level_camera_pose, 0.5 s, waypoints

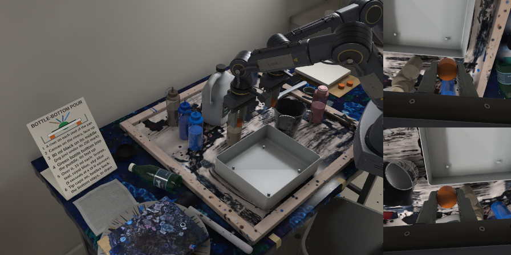R 290 832 1133, 0 100 0, -75 0 -66, 29. L 157 829 1017, 0 100 0, -75 0 -66, 29. Base. Camera 1854, 0 64 76, 100 0 0
R572708533500600500425500434029 L539707504500600500425500434029 B500500500

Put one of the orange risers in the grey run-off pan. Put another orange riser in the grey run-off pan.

R572747533500600500425500434015 L539747505500600500425500434015
